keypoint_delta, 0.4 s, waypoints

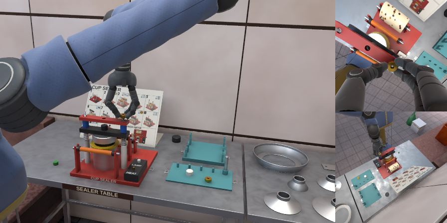R -167 390 1114, 0 100 0, 96 0 29, 14, tips 0 -19 176, 15 18 178, -15 18 177. Base. Camera 659, 1 32 95, 100 -4 0

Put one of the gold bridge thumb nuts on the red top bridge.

R500507500512500506487500494t500513495i500489496m500490496 B500500500
